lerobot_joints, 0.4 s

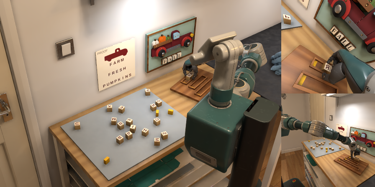R joints 89 82 -117 64 125 -29 -33, 503 -619 47, 3 -1 -100, 100 -6 3, 23, tips 15 20 124, 15 73 125, 6 44 72, -10 42 63, -21 40 57. Torso joints 683. Base. Camera -325 937 1220, 48 -64 -60, -80 -61 0
{"j1.pos": 89.4, "j2.pos": 82.1, "j3.pos": -117.3, "j4.pos": 64.1, "j5.pos": 124.9, "j6.pos": -29.0, "j7.pos": -33.3, "grip.pos": 24, "thumb_x.pos": 15.0, "thumb_y.pos": 20.4, "thumb_z.pos": 124.4, "index_x.pos": 15.3, "index_y.pos": 72.9, "index_z.pos": 125.3, "middle_x.pos": 6.1, "middle_y.pos": 44.0, "middle_z.pos": 71.6, "ring_x.pos": -9.9, "ring_y.pos": 41.6, "ring_z.pos": 62.7, "little_x.pos": -21.4, "little_y.pos": 39.7, "little_z.pos": 57.0, "t1.pos": 682.9, "forward.pos": 0.0, "left.pos": 0.0, "turn_left.pos": 0.0}

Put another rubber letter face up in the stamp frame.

{"j1.pos": 92.8, "j2.pos": 86.2, "j3.pos": -112.5, "j4.pos": 69.8, "j5.pos": 123.7, "j6.pos": -38.9, "j7.pos": -43.2, "grip.pos": 24, "thumb_x.pos": 15.1, "thumb_y.pos": 20.2, "thumb_z.pos": 124.4, "index_x.pos": 15.2, "index_y.pos": 72.5, "index_z.pos": 125.3, "middle_x.pos": 6.1, "middle_y.pos": 43.4, "middle_z.pos": 74.3, "ring_x.pos": -9.9, "ring_y.pos": 40.4, "ring_z.pos": 65.0, "little_x.pos": -20.7, "little_y.pos": 38.9, "little_z.pos": 59.4, "t1.pos": 682.9, "forward.pos": 0.0, "left.pos": 0.0, "turn_left.pos": 0.0}
